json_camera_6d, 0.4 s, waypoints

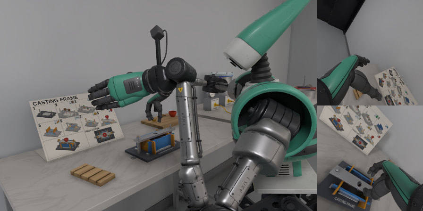R -18 64 1115, 5 98 21, -68 -12 72, 45, tips 15 17 124, 23 77 126, 6 77 125, -10 40 66, -22 39 59. L -128 -50 640, -44 5 90, 86 -27 44, 96, tips 15 12 123, 21 -106 124, 4 -106 125, -13 -107 122, -28 -104 102. Base. Camera 455, -4 -98 -21
{"right": {"position": [-0.018, 0.064, 1.115], "rotation": [-0.730, 0.175, -0.660, -0.681, -0.117, 0.723], "gripper": 0.045, "thumb": [0.015, 0.017, 0.124], "index": [0.023, 0.077, 0.126], "middle": [0.006, 0.077, 0.125], "ring": [-0.010, 0.040, 0.066], "little": [-0.022, 0.039, 0.059]}, "left": {"position": [-0.128, -0.050, 0.640], "rotation": [-0.266, -0.961, -0.074, 0.858, -0.271, 0.437], "gripper": 0.096, "thumb": [0.015, 0.012, 0.123], "index": [0.021, -0.106, 0.124], "middle": [0.004, -0.106, 0.125], "ring": [-0.013, -0.107, 0.122], "little": [-0.028, -0.104, 0.102]}, "base": [0.000, 0.000, 0.000]}

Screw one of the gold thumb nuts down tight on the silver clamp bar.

{"right": {"position": [-0.017, 0.064, 1.119], "rotation": [-0.731, 0.171, -0.661, -0.681, -0.115, 0.723], "gripper": 0.045, "thumb": [0.015, 0.016, 0.124], "index": [0.023, 0.077, 0.126], "middle": [0.006, 0.077, 0.125], "ring": [-0.010, 0.040, 0.066], "little": [-0.022, 0.039, 0.059]}, "left": {"position": [-0.127, -0.052, 0.645], "rotation": [-0.264, -0.962, -0.070, 0.858, -0.268, 0.439], "gripper": 0.096, "thumb": [0.015, 0.012, 0.123], "index": [0.021, -0.106, 0.124], "middle": [0.004, -0.106, 0.125], "ring": [-0.013, -0.107, 0.122], "little": [-0.028, -0.104, 0.102]}, "base": [0.011, -0.078, 0.000]}
